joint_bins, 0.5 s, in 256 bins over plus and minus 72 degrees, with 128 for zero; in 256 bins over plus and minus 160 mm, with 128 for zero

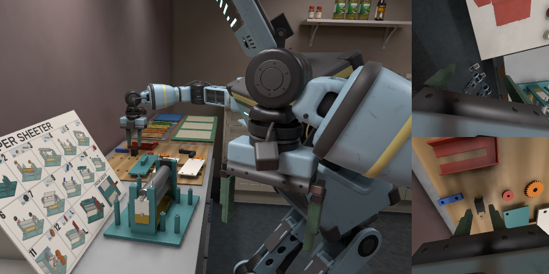R joints 113 72 -88 76 -91 86 115, 508 -564 68, 0 0 -100, -94 35 0, 37. L joints 148 89 -91 128 -72 112 -93, 329 418 240, 0 0 -100, 70 -71 -1, 110. Torso joints 380. Base. Camera 506 747 471, -24 -93 -27, -97 24 3

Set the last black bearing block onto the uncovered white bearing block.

127 128 128 128 128 126 130 87 128 128 128 128 128 128 128 255 128 128 128 128
